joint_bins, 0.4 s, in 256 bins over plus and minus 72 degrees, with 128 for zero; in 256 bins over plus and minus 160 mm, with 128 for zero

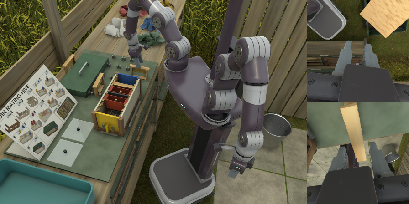R joints 68 41 13 112 -15 28 -13, 150 -480 135, -20 16 -97, -64 -77 1, 44. L joints 72 -1 25 126 -1 30 58, 138 437 270, -1 1 -100, 78 63 0, 24. Torso joints 875. Base. Camera 639 719 1151, -31 -61 -73, -91 42 3

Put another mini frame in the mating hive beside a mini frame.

128 133 130 125 125 124 131 119 128 128 128 128 128 128 128 65 128 128 128 128
